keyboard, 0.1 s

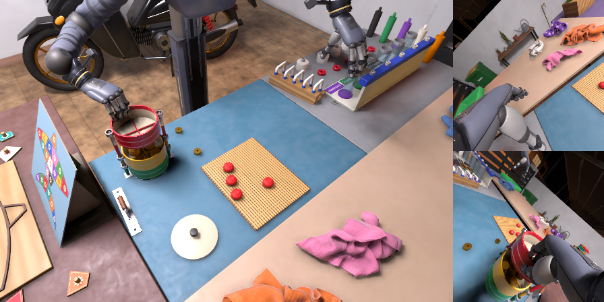R -324 608 669, 26 96 -13, 90 -29 -32, 0, tips 16 40 123, 21 54 125, 3 47 124, -12 46 121, -28 51 109. L 341 475 747, 0 100 0, -56 0 83, 96, tips 15 12 123, 21 -106 124, 4 -106 125, -13 -107 122, -28 -104 102. Base. Camera 818, 1 76 65, 100 -1 0

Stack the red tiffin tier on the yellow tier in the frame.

R> f6
